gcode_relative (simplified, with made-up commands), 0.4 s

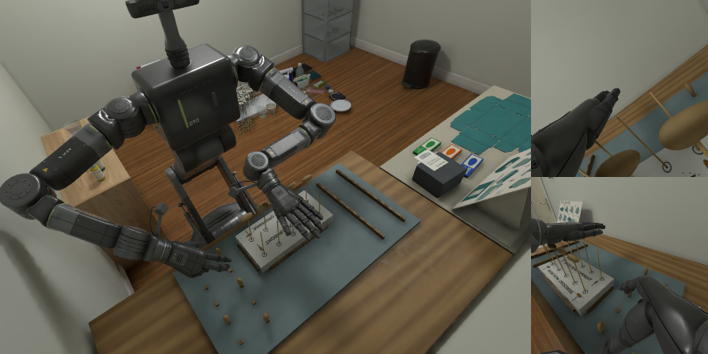R 430 -226 101, -19 54 -82, 94 34 0, 96, tips 16 -12 123, 24 104 125, 6 106 126, -10 40 66, -22 39 60. L 538 -4 121, 50 2 -86, -87 1 -50, 29, tips 56 -104 74, 27 -143 97, 4 -153 102, -18 -145 97, -40 -123 85. Base. Camera 929 -308 878, -59 35 -72, 60 80 -10

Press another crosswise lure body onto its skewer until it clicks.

T1 G91 G1 X0.3 Y-0.4 Z-0.2
T2 G91 G1 X0.9 Y36.5 Z10.6 A-2.4 B-2.0 C0.0 S29.2
